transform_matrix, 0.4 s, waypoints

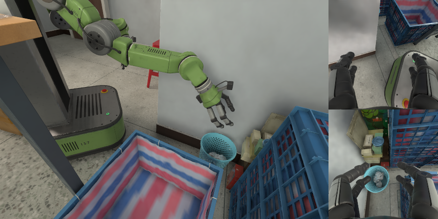R 590 -545 469, 56 -44 -71, -68 -73 -9, 63, tips 18 -40 147, 18 39 147, -18 39 147, -18 -39 147. L 356 37 460, 14 -68 -72, -92 -36 16, 126, tips 18 74 147, 18 -74 147, -18 -74 147, -18 74 147. Camera 187 -857 856, 31 71 -64, 93 -36 5
right matrix: 0.476 -0.681 0.556 0.590 -0.530 -0.727 -0.437 -0.545 0.702 -0.087 -0.707 0.469; gripper: 0.063; thumb: 0.018 -0.040 0.147; index: 0.018 0.039 0.147; middle: -0.018 0.039 0.147; ring: -0.018 -0.039 0.147
left matrix: 0.370 -0.919 0.138 0.356 -0.637 -0.359 -0.682 0.037 0.676 0.165 -0.718 0.460; gripper: 0.126; thumb: 0.018 0.074 0.147; index: 0.018 -0.074 0.147; middle: -0.018 -0.074 0.147; ring: -0.018 0.074 0.147

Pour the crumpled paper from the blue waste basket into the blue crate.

right matrix: 0.476 -0.681 0.556 0.590 -0.531 -0.727 -0.436 -0.544 0.701 -0.087 -0.708 0.427; gripper: 0.064; index: 0.018 0.040 0.147; middle: -0.018 0.040 0.147; ring: -0.018 -0.040 0.147
left matrix: 0.370 -0.919 0.139 0.356 -0.636 -0.360 -0.682 0.037 0.677 0.164 -0.718 0.418
